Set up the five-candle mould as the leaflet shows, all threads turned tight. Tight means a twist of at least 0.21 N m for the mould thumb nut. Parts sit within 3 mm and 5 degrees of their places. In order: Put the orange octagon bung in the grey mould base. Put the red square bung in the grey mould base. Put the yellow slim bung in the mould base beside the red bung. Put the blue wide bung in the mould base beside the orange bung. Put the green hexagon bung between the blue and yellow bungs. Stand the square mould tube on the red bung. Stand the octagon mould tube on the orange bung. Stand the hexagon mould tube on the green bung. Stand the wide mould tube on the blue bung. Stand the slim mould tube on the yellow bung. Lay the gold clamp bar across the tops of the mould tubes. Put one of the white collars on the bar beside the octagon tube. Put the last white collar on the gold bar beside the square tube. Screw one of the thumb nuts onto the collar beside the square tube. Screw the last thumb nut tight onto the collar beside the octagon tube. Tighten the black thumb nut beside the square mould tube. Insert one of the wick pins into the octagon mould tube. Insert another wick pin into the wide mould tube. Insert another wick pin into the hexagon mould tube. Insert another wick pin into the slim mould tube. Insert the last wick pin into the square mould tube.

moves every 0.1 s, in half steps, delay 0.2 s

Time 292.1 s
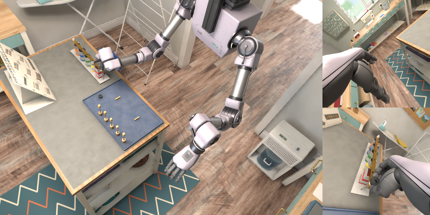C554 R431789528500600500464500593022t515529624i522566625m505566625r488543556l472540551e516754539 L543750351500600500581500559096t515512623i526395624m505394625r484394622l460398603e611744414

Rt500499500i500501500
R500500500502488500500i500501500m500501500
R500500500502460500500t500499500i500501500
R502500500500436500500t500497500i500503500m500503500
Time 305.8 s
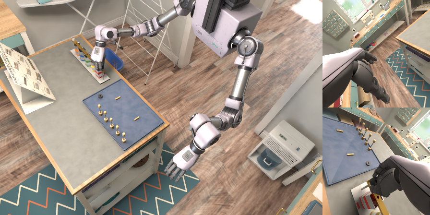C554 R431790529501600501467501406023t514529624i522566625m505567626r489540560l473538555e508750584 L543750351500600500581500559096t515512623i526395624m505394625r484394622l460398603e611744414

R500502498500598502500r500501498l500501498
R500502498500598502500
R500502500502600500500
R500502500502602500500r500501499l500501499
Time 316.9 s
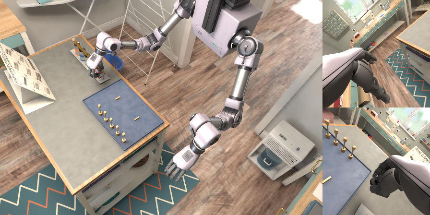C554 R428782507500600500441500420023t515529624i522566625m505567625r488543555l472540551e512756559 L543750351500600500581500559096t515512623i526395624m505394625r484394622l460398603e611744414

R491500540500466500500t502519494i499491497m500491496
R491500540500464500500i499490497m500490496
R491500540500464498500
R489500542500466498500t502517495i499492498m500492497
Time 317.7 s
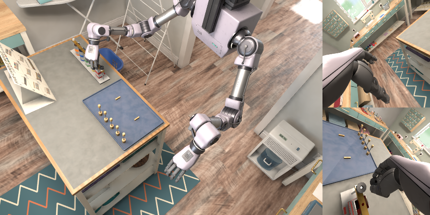C554 R425782525500600500490500400022t515529624i522566625m505566625r488543555l472540551e499745575 L543750351500600500581500559096t515512623i526395624m505394625r484394622l460398603e611744414

R491500542500466500500
R491500540500464500500m500493498
R491500536500466500500
R493500532502472500500
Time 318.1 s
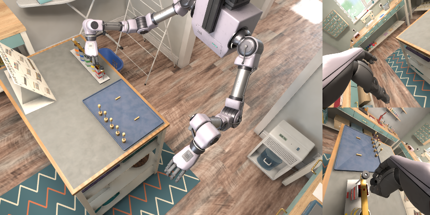C554 R423782534500600500517500401023t515528624i522566625m505566625r488543555l472540551e493738576 L543750351500600500581500559096t515512623i526395624m505394625r484394622l460398603e611744414

R497498520502484500500
Rt501515496m500492497
Rt501513496m500493497
hold
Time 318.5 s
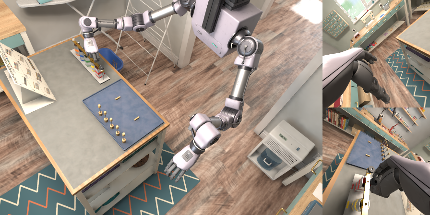C554 R421782541500600500537500407023t515528624i522566625m505566625r488543555l472540551e488733573 L543750351500600500581500559096t515512623i526395624m505394625r484394622l460398603e611744414

B501499500
B501494500
B501484500
B502472500
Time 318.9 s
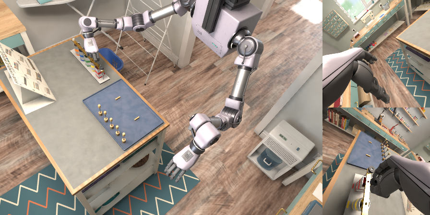C554 R421782541500600500537500407023t515528624i522566625m505566625r488543555l472540551e488733573 L543750351500600500581500559096t515512623i526395624m505394625r484394622l460398603e610744414

B504460500
B505451500
B506443500
B506439500
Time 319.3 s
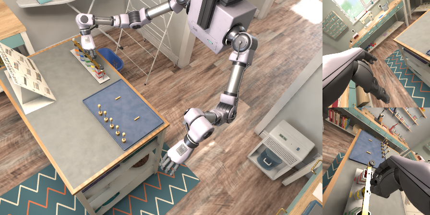C554 R414782549500600500537500407023t515528624i522566625m505566625r488543555l472540551e481733581 L536750360500600500581500559096t515512623i526395624m505394625r484394622l460398603e603744422

B506436501
B506435501
B506439500
B506442500
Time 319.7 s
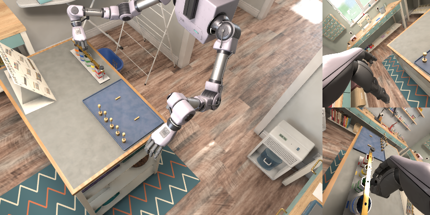C554 R396782569500600500537500407023t515528624i522566625m505566625r488543555l472540551e463733601 L518750380500600500581500559096t515512623i526395624m505394625r484394622l460398603e585744442

B505447500
B504456500
B503465500
B502476500
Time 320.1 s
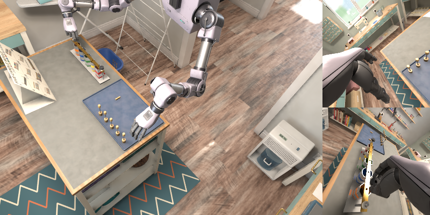C554 R379782588500600500537500407023t515528624i522566625m505566625r488543555l472540551e446733620 L500750399500600500581500559096t515512623i526395624m505394625r484394622l460398603e568744462

B501487500
R502502498
hold
hold
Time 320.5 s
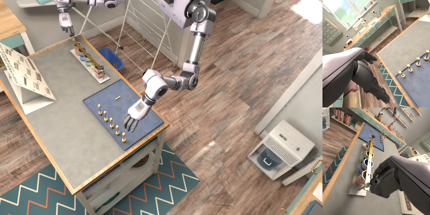C554 R371782597500600500537500407023t515528624i522566625m505566625r488543555l472540551e438733629 L493750408500600500581500559096t515512623i526395624m505394625r484394622l460398603e560744470

hold
hold
hold
R502508500
R504514500498500502500
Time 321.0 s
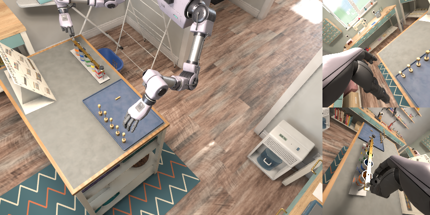C554 R371782597500600500537500407023t515528624i522566625m505566625r488543555l472540551e438733629 L493750408500600500581500559096t515512623i526395624m505394625r484394622l460398603e561744470

R506512500
R504508502
hold
hold
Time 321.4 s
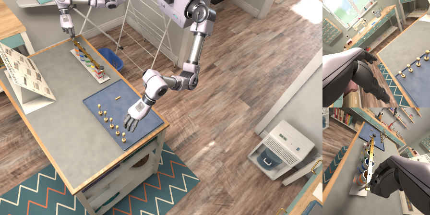C554 R372784597499600499537500407023t515528624i522566625m505566625r488543555l472540551e439734630 L493750408500600500581500559096t515512623i526395624m505394625r484394622l460398603e561744470

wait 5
R502504498
R502508498
R500512500
R498512500
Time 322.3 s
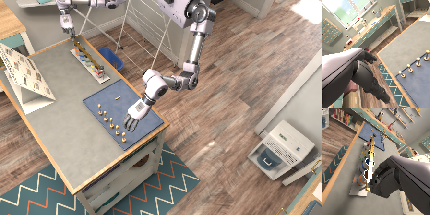C554 R372785597499600499537500407023t515528624i522566625m505566625r488543555l472540551e440734630 L493750408500600500581500559096t515512623i526395624m505394625r484394622l460398603e561744470

R500514500
R500512500
R500508500
hold
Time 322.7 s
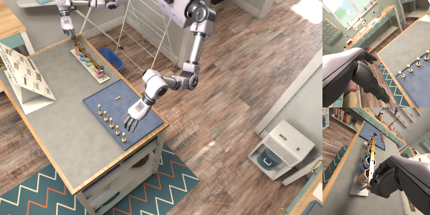C554 R372788597499600499537500407023t515528624i522566625m505566625r488543555l472540551e439734629 L493750408500600500581500559096t515512623i526395624m505394625r484394622l460398603e561744470

Rt502513497
hold
R500502500500504500500i500494499m500494498
R500502500500526500500t502512497
R500502500500552500500
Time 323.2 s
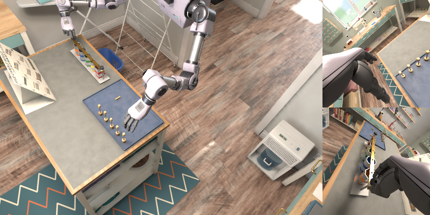C554 R372788597499600499536500407023t515528624i522565625m505566625r488543555l472540551e439734628 L493750408500600500581500559096t515512623i526395624m505394625r484394622l460398603e561744470

R502502500500576500500
R502502500500594500500t501514497i500493498
R502502498498604502500m500493498
R502502498498602502500
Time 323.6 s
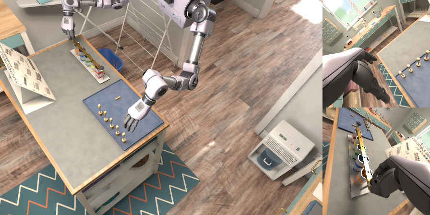C554 R372788597499600501493501400023t515528624i522566625m505566625r488543555l472540551e447741639 L493750408500600500581500559096t515512623i526395624m505394625r484394622l460398603e561744470

R502502498498602502500i500494498
R500502496498604502500t502513496
R500502496498604502500
R498502496500602500500
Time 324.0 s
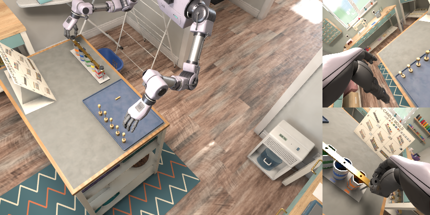C554 R372788596499600500425500434023t514528624i522566625m505567625r488543555l472540551e461750648 L493750408500600500581500559096t515512623i526395624m505394625r484394622l460398603e561744470

R498502498500604500500
R498502498502606500500
R498502498502602500500
R498502498502602500500
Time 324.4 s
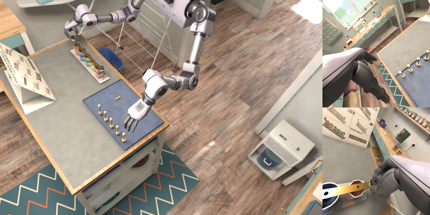C554 R372789596500600500401500515023t514528624i522565625m505566625r488543555l472540551e469760626 L493750408500600500581500559096t515512623i526395624m505394625r484394622l460398603e561744470

R498502498502602500500
R496502498502604500500t503513497
R498502500502602500500
R498502500502602500500
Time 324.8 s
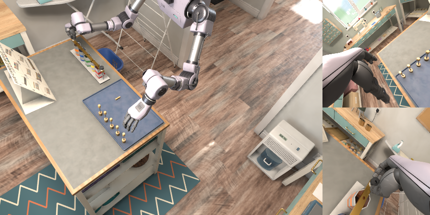C554 R371789596500600500433500574023t514528624i522565625m505566625r488543555l472540551e464757610 L493750408500600500581500559096t515512623i526395624m505394625r484394622l460398603e561744470

R498502500500600498500
R498500500500594498500t503511497i500496499m500495498
R498500500502576500500t501504499i500498499m500498499
R498500500500554500500t500499500i500501500m500499500
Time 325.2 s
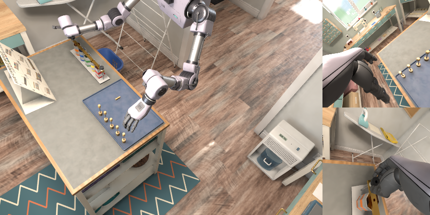C554 R371789596500600500502500600023t514528624i522565625m505566625r488543555l472540551e450743596 L493750408500600500581500559096t515512623i526395624m505394625r484394622l460398603e561744470

R500500500500542500500m500499500
Rt500499500i500501500m500499500
R502498498500500498500t501499500i500501500m500500499
R502502498498478498500t500497500i500503500m500501499
